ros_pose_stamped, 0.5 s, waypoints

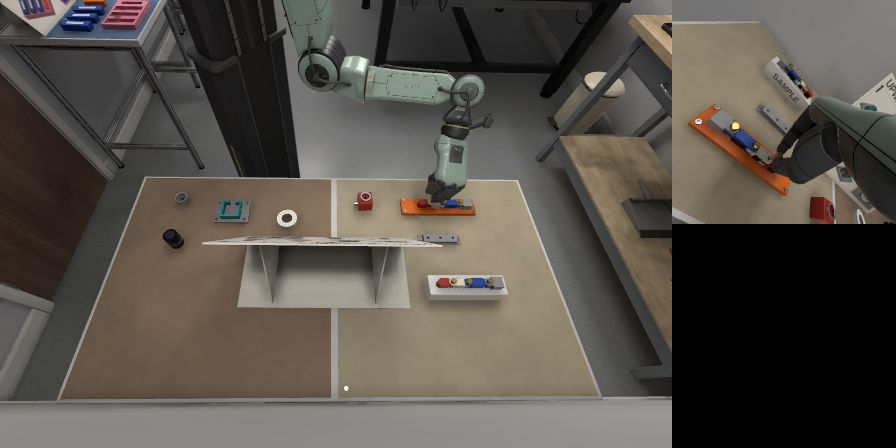R 518 75 68, -14 -14 -98, 66 -75 1, 1, tips 19 40 149, 22 67 150, 8 54 76, -14 51 68. Base. Camera 610 -483 741, -31 40 -86, 77 64 2
pose: {position: {x: 0.5178, y: 0.0754, z: 0.0679}, orientation: {x: 0.932, y: 0.348, z: -0.092, w: 0.040}}
gripper: {position: 0.0015}
thumb: {thumb_x: 0.0194, thumb_y: 0.0401, thumb_z: 0.1486}
index: {index_x: 0.0218, index_y: 0.0673, index_z: 0.1503}
middle: {middle_x: 0.0079, middle_y: 0.0540, middle_z: 0.0762}
ring: {ring_x: -0.0136, ring_y: 0.0509, ring_z: 0.0677}
base: {forward: 0.0000, left: 0.0000, turn_left: 0.000}

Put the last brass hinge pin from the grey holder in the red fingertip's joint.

pose: {position: {x: 0.5191, y: 0.0742, z: 0.0680}, orientation: {x: 0.932, y: 0.349, z: -0.095, w: 0.033}}
gripper: {position: 0.0000}
thumb: {thumb_x: 0.0201, thumb_y: 0.0473, thumb_z: 0.1468}
index: {index_x: 0.0233, index_y: 0.0593, index_z: 0.1483}
middle: {middle_x: 0.0079, middle_y: 0.0540, middle_z: 0.0760}
ring: {ring_x: -0.0136, ring_y: 0.0504, ring_z: 0.0685}
